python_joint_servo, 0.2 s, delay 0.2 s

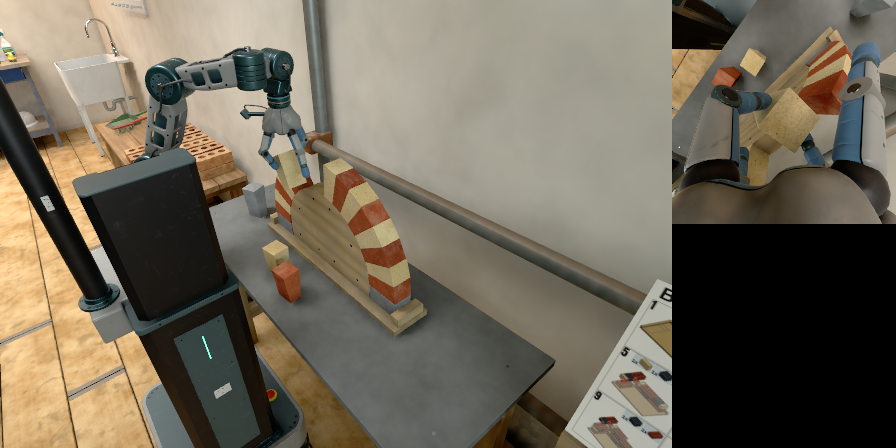R joints 40 99 18 75 -59 88 8, -34 -393 344, 5 1 -100, 3 -100 -1, 51, tips 0 -35 157, 109 0 150, 0 35 157, -97 0 156. Torso joints 594. Base. Camera -980 95 821, 69 -47 -56, -60 -80 -7
arm.servo_j([0.692, 1.736, 0.313, 1.316, -1.033, 1.539, 0.143])
arm.gripper.move(0.051)
arm.move_thumb(0.000, -0.035, 0.157)
arm.move_index(0.109, 0.000, 0.150)
arm.move_middle(0.000, 0.035, 0.157)
arm.move_ring(-0.097, 0.000, 0.156)
torso.move(0.594)
base.move(0.000, 0.000, 0.000)

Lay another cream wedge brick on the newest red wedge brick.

arm.servo_j([0.650, 1.731, 0.350, 1.270, -1.003, 1.540, 0.168])
arm.gripper.move(0.036)
arm.move_thumb(0.000, -0.003, 0.141)
arm.move_index(0.109, 0.000, 0.151)
arm.move_middle(0.000, -0.009, 0.131)
base.move(0.000, 0.000, 0.001)
